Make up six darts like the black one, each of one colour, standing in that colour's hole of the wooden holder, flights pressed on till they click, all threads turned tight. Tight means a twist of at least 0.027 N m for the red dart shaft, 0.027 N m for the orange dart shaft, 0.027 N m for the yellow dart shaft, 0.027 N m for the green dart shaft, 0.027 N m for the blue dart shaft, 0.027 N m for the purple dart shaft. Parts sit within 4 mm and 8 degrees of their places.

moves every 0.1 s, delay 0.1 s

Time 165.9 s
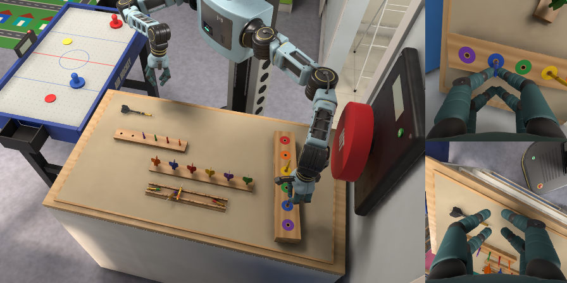C554 R444751519485598488596517520016t519484631i519516631m481516631r481484631e413713589 L570751382499600498501502600000t518507631i519491632m481495630r481505630e592698457

L496502490500574499500
L494502491500574499500
Re499500500 L492502492500575500500e483499490
L490502494499575500500
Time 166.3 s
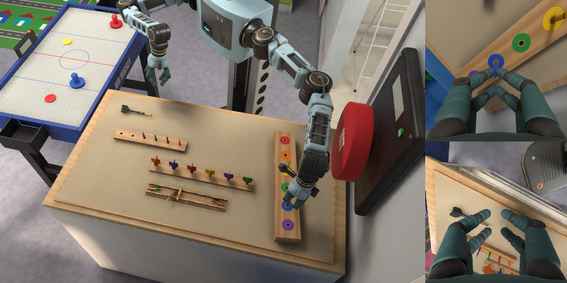C554 R444751519485598488596517520016t519484631i519516631m481516631r481484631e413713589 L569751378498600500577502564000t518507631i519491632m481495630r481505630e587699454

L489501497499575500500
L489502499499575499500
L489502502499575499500
L489502505499575500500
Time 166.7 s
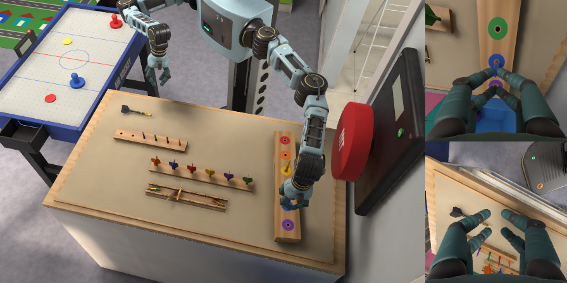C554 R444751519485598488596517520016t519484631i519516631m481516631r481484631e413713589 L565751377498600501598503481000t518507631i519491632m481495630r481505630e582699451

L490502507500575500500
L492502509500575500500
L494502511500575500500
L496502512500575501500
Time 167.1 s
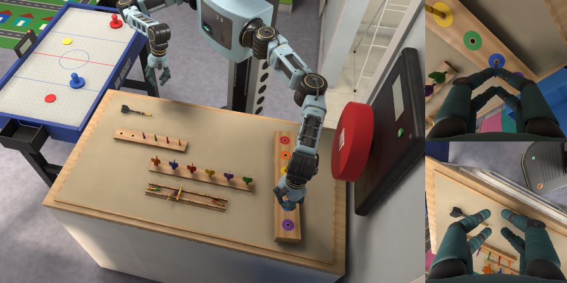C554 R444751519485598488596517520016t519484631i519516631m481516631r481484631e413713589 L562751379500600503548502412000t519507631i519491632m481495630r481505630e582699451

L498502512500571501500
L500502509500550501500
L500502506500527500500
hold
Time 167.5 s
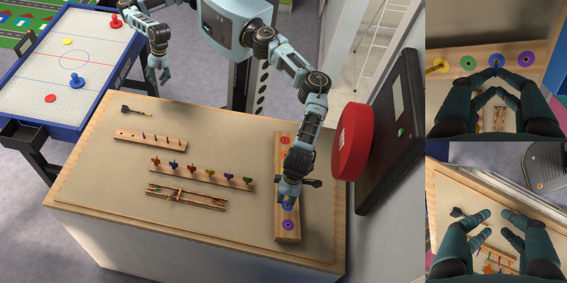C554 R444751519485598488596517520016t519484631i519516631m481516631r481484631e413713589 L561751382501600502477502403000t519507631i519491632m481495630r481505630e586699453

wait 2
Lt500487494i500519491m500514492r500486492
Lt500496499i500507498m500505498r500495498
Lt500501500i500499500m500499500r500501500
Lt500503500i500497500m500497500r500503500
Lt500505500i500495500m500495500r500505500
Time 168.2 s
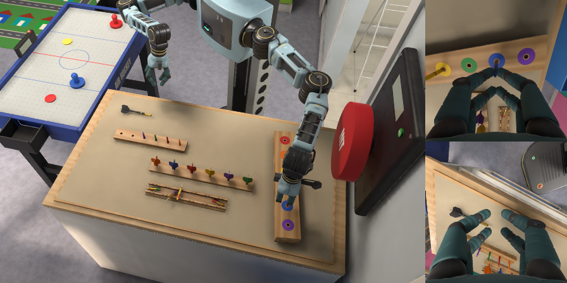C554 R444751519485598488596517520016t519484631i519516631m481516631r481484631e413713589 L561751383502600502473502404002t519508632i519490632m481494630r481506630e586699453

Lt500509499i500493499m500493500r500507500
Li500495499m500493501r500507501
L500498502t500504500i500498499
hold
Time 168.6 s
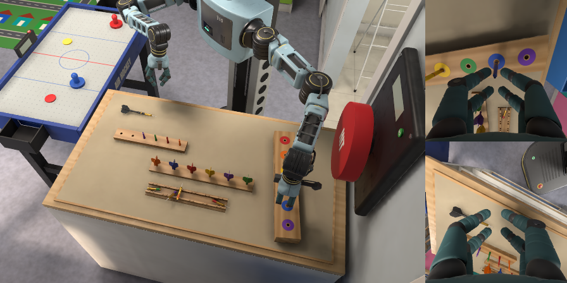C554 R444751519485598488596517520016t519484631i519516631m481516631r481484631e413713589 L561752382502600502473503404016t519516631i519484632m481487631r481513630e587699454

Lt500499500m500498500r500502500
L500497501
L500487501
L500478502
L498478505
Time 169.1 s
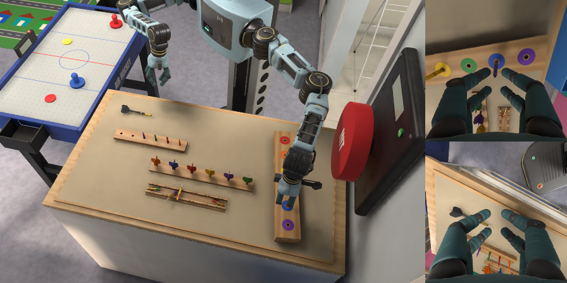C554 R444751519485598488596517520016t519484631i519516631m481516631r481484631e413713589 L561751382501600502473503404017t519516631i519483631m481484631r481516631e586699453

L495484510
L488491520
L481496532
L473501546
